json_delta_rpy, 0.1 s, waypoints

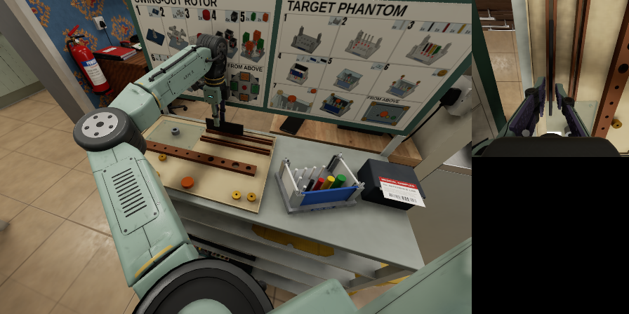R 790 -194 933, 0 0 -100, -76 65 0, 18. Base. Head -23 47. Camera 229 -31 1346, 63 -27 -73, -39 -92 0

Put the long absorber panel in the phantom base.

{"arm": {"position": {"x": 0.2, "y": 0.6, "z": 1.0}, "rotation": {"roll": 0.2, "pitch": 0.1, "yaw": 0.1}, "grip": 0.00}, "base": {"forward": -0.1, "left": -0.1, "turn_left": 0.1}, "head": {"pan": 0.2, "tilt": 0.0}}
